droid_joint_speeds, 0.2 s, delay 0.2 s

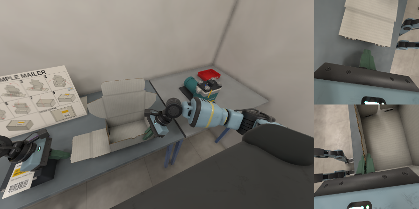R joints 68 43 -61 111 82 -60 141, 434 -74 833, 0 67 -74, 100 2 1, 3. L joints 92 62 -85 99 -80 61 -58, 486 274 830, 2 -45 -89, -100 -3 0, 0. Torso joints 424. Base. Camera 179 -31 1332, 63 -26 -73, -39 -92 0

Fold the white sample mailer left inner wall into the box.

[0.05, -0.04, -0.05, 0.02, -0.11, -0.07, 0.12, 1.00, -0.05, -0.11, 0.16, 0.09, 0.27, -0.13, 0.03, 1.00, 0.000, 0.000, 0.000, 0.00]
